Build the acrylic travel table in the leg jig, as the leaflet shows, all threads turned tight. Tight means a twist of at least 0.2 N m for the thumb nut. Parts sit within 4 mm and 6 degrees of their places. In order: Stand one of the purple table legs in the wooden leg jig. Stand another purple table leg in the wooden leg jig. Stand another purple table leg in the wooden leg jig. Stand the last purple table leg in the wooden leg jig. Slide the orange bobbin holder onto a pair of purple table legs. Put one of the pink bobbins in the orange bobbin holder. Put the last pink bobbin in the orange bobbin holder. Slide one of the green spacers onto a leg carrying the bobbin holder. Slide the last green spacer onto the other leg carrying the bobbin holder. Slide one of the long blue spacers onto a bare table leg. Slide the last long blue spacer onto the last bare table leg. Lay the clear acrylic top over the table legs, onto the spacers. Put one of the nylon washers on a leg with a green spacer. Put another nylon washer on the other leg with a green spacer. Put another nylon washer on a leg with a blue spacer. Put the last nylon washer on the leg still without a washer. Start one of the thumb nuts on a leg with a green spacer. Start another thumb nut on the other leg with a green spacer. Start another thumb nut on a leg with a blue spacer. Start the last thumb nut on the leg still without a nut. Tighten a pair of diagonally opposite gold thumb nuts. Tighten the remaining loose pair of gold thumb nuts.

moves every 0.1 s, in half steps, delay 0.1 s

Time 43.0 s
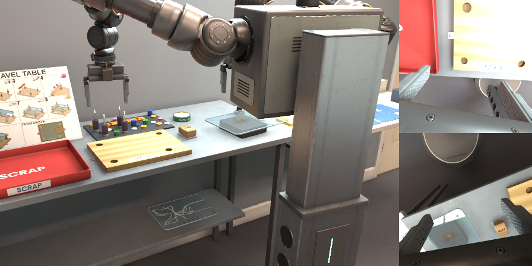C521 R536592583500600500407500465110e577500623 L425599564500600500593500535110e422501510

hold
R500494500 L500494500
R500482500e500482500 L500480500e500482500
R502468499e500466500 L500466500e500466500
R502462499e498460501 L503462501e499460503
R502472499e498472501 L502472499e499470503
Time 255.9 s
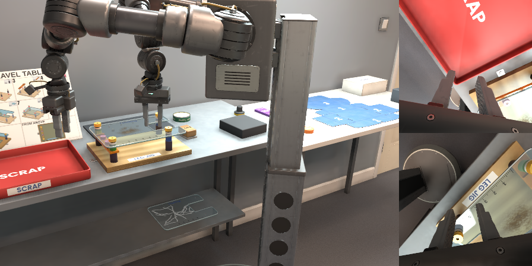C521 R462617562500600500401500488034e444515609 L395617540500600500521500598034e423521493

R490498480500388500500e506482480
R489498479500388500500e506484480
R489500479500388500500e508484476
R488500481500392500500
R492500484500412500500
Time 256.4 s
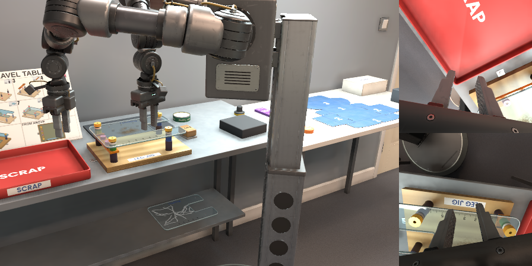C521 R459617556500600500454500411034e446511604 L395617540500600500521500598034e423521493

R494500490500436500500
R498500494500464500500
R499498498500486500500
hold
hold
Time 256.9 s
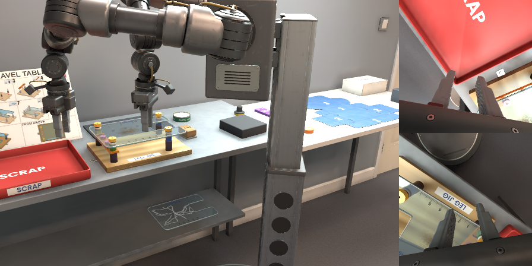C521 R458617555500600500482500402034e446510602 L395617540500600500521500598034e423521493

R500500500
B499500496
B497500484
B494500467
R502500503 L502498506 B491500451
B488501440
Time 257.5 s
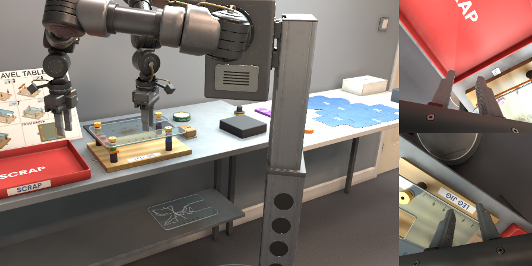C521 R460617560500600501476501403034e453510610 L395617549500600500527500596034e420521503

R503500505 L504498507 B487501433
B487501432
B488501438
B489501448
B492500460
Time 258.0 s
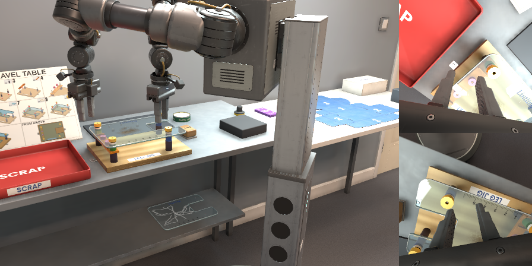C521 R470617579500600500453500412034e475510628 L405617584500600500549500587034e418521532

L498500497 B495500476
hold
R496500498 L497500495
hold
L499500498
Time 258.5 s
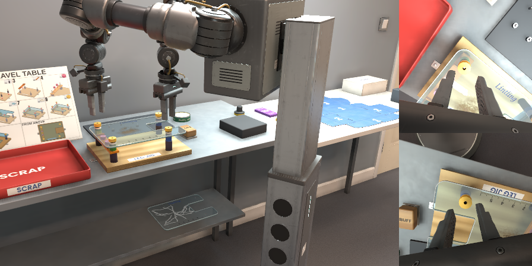C521 R473617582500600500448500415034e479510630 L409617591500600500554500584034e418521537

hold
hold
R501508502500492500500 L501526502500492500500
R501518502500482500500 L499552503500484500500
R501528502500472500500 L499560503500484500500
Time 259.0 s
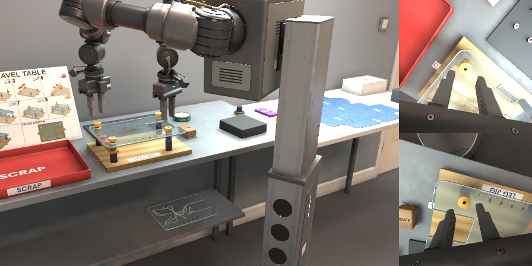C521 R474618582500600500451500413034e479511630 L409620591500600500551500586034e418525538

R502532503500466500500 L498546504500488500500
R504534502500464500500 L501526502
R505532504500466500500e494532502
R504526502500474500500e495534510
R501520502500484500500e496532512
